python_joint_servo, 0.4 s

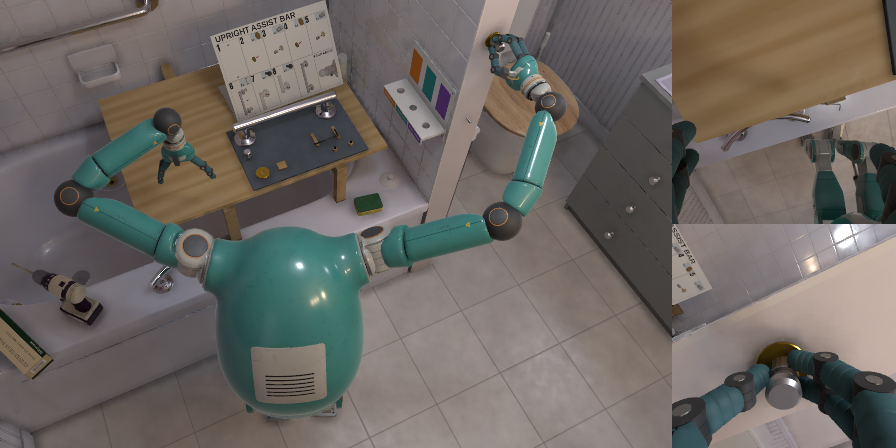R joints 84 129 -41 68 -2 50 145, 519 -569 1324, 93 36 1, 13 -35 93, 14, tips 0 -19 146, 12 11 146, -12 15 146. L joints 127 99 -70 123 -64 100 -34, 398 292 973, 0 0 -100, 1 -100 0, 126, tips 0 75 145, 12 -74 147, -12 -74 147. Torso joints 341. Base. Camera -623 -63 2329, 52 -5 -85, -6 -100 2
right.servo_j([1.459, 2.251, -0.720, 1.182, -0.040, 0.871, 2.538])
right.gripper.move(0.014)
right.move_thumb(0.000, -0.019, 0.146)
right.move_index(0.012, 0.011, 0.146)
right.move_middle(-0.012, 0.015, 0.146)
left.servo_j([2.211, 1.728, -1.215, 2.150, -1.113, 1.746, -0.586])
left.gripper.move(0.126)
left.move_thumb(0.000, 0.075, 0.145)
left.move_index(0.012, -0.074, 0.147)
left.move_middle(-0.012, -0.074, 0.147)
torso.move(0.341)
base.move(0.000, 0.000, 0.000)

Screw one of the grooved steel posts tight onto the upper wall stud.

right.servo_j([1.455, 2.250, -0.714, 1.180, -0.041, 0.871, 2.541])
right.gripper.move(0.025)
right.move_thumb(0.000, -0.024, 0.145)
right.move_index(0.012, 0.019, 0.146)
right.move_middle(-0.012, 0.022, 0.147)
